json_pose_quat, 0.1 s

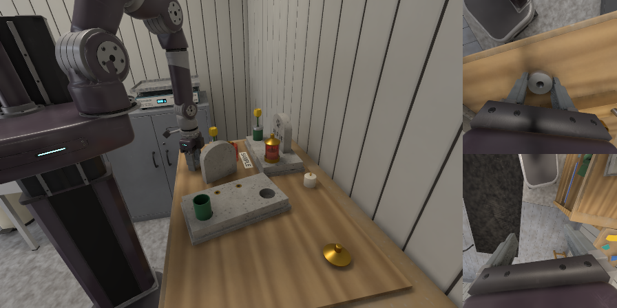R 345 -56 348, 0 0 -100, 0 100 0, 94. L -77 413 29, 0 -1 -100, -69 73 0, 46. Base. Camera 635 205 460, -78 41 -48, 50 87 -7
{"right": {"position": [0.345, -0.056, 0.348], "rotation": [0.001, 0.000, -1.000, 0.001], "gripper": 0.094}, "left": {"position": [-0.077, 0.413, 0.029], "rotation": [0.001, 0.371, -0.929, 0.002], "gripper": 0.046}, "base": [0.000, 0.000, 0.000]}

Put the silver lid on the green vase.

{"right": {"rotation": [0.000, 0.000, -1.000, 0.001]}, "left": {"position": [-0.077, 0.413, 0.033], "gripper": 0.040}}
